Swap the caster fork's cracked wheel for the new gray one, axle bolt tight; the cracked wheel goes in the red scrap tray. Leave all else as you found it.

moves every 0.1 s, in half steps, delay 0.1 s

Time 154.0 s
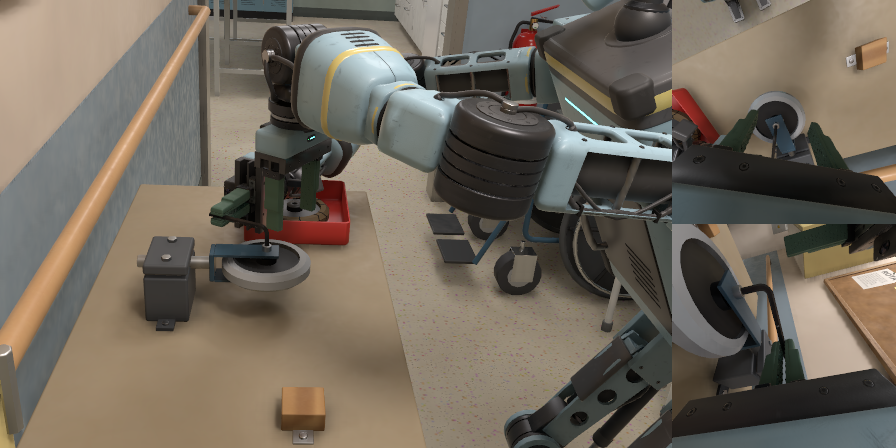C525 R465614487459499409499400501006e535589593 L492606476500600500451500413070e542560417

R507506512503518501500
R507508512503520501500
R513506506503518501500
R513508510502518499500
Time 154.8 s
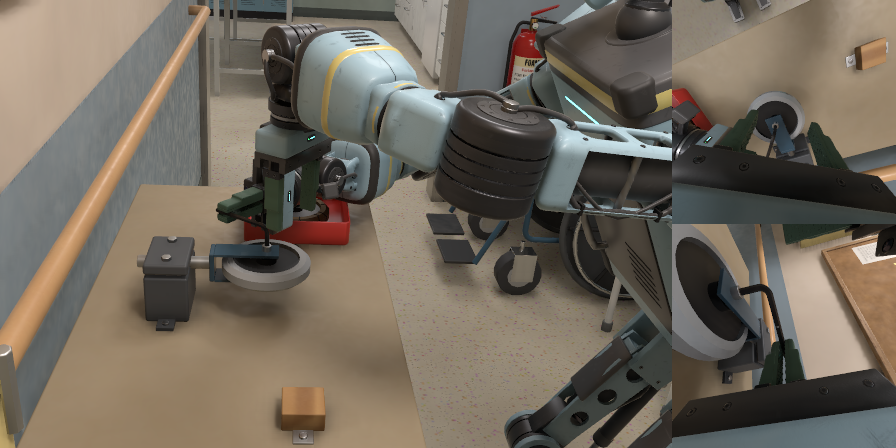C525 R467614490440499420500400501006e551621592 L492606475500600500451500413070e542560417

Re500498506
Re500498506
Re500498506
Re502500506
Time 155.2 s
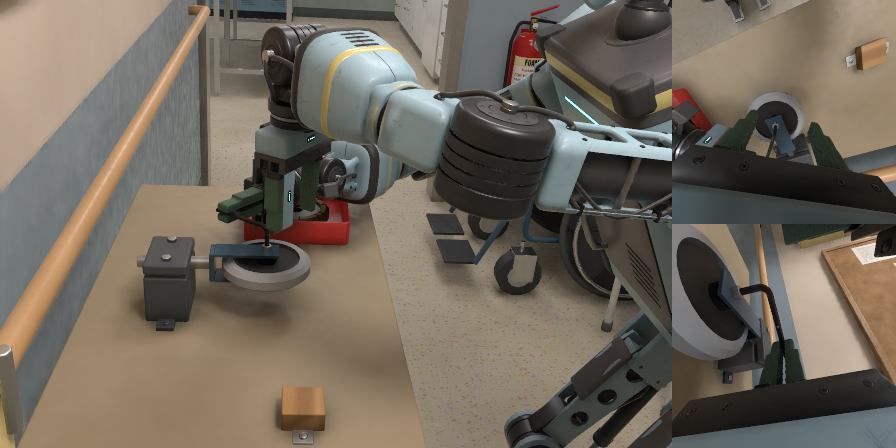C525 R467614491440499420500400502006e551621592 L492607475500600500451500413070e542560417

R504508505e502500506
R508508503502504499500e515520494
R509508507502510499500e534548478
R508510510504510499500
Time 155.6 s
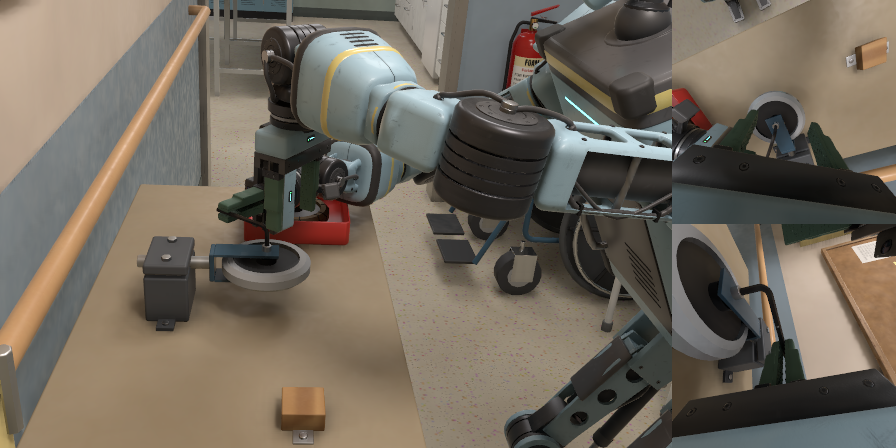C525 R467614491438499421501400501006e552623592 L492607476500600500451500413070e542560417

hold
hold
hold
R509508505502506499500
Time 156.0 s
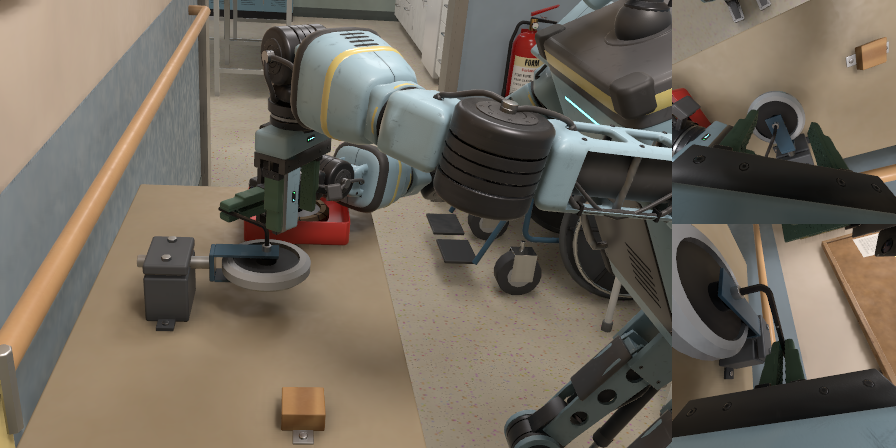C525 R467614492435499424500400501006e556628588 L492607476500600500451500413070e542560417

R510510509502510499500
R510510509502508499500
R507510506
hold
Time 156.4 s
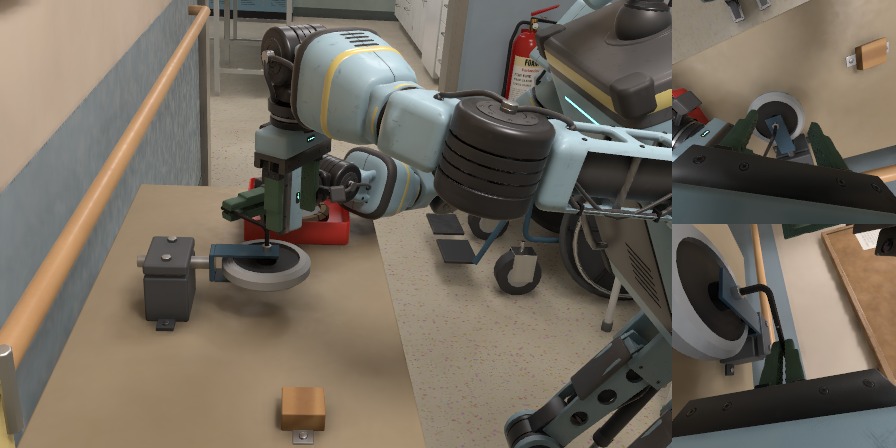C525 R468614493431499428501400501006e560634584 L492607475500600500451500413070e542560417

hold
R510508504504506499500
R512508508504510499500
R509510507502508499500
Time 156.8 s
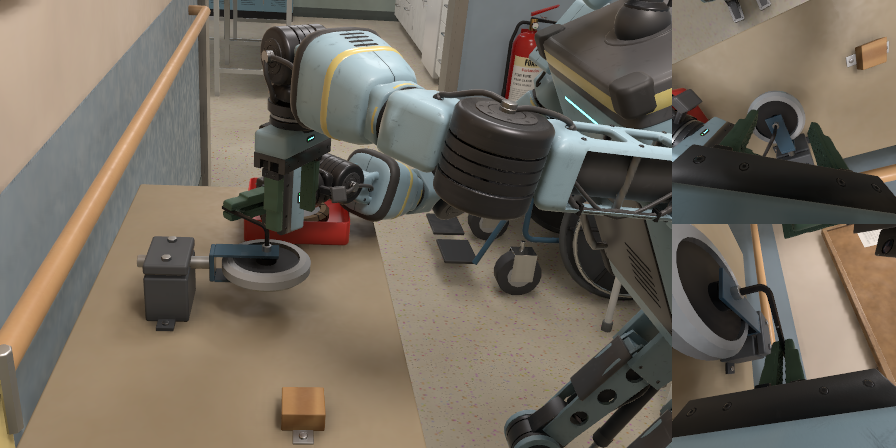C525 R468614493429499430500400501006e561635582 L492607476500600500451500413070e542560417

hold
hold
R510508504502506499500
R512508508504510499500e536530466
